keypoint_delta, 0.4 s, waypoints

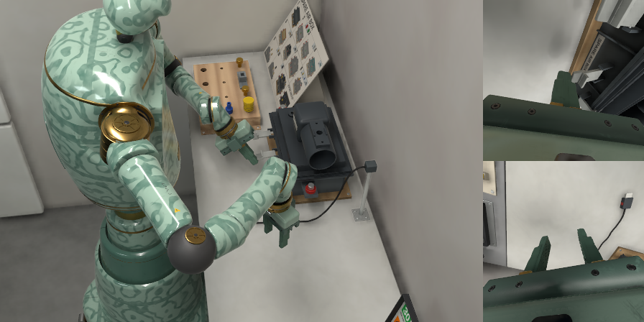R 75 1216 928, 1 100 -1, -61 1 79, 46. L 26 1340 1307, 59 79 -19, 81 -58 11, 0. Base. Camera 1397, -1 72 70, 100 1 0

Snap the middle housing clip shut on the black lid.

R500500500 L515455507504498501497503500 B500500500
